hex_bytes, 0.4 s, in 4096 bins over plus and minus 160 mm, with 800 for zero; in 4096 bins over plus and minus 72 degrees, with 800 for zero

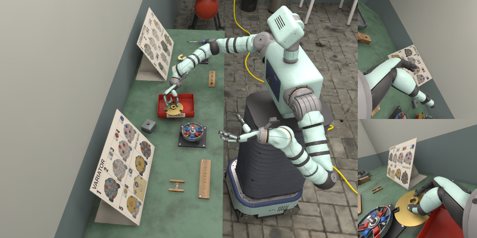R -65 1173 1202, 28 55 -79, -94 0 -34, 14, tips 12 20 104, 13 54 106, 5 37 53. L 172 943 856, -69 -15 71, 72 -26 65, 81, tips 13 10 103, 18 -89 104, 3 -89 105. Base. Camera 1290, -2 73 69, 100 3 0

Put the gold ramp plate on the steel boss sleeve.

9EE691B74958805722FFF80C8057F38008008008008008008007FD7FC800800800000800800800800800800800800800800800800
